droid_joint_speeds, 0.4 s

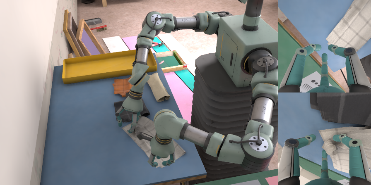R joints 103 -2 -129 80 -98 42 94, 581 95 27, 31 26 -92, -91 37 -20, 54, tips 0 -36 146, 29 17 146, -31 18 147. L joints 73 63 -72 104 -126 104 -84, 482 347 68, 7 -14 -99, -2 -99 14, 23, tips 0 20 146, 17 -9 147, -17 -10 147. Torso joints 310. Base. Camera 609 1028 961, -8 -78 -62, -99 14 -5

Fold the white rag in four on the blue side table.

[0.00, 0.00, 0.00, 0.00, 0.00, 0.00, 0.00, 0.58, 0.000, 0.000, 0.000, 0.009, 0.003, 0.002, 0.000, 0.000, 0.000, 0.00, 0.00, 0.00, 0.00, 0.00, 0.00, 0.00, 0.84, 0.000, 0.000, 0.000, 0.000, 0.000, 0.000, 0.000, 0.000, 0.000, 0.000, 0.000, 0.000, 0.000]
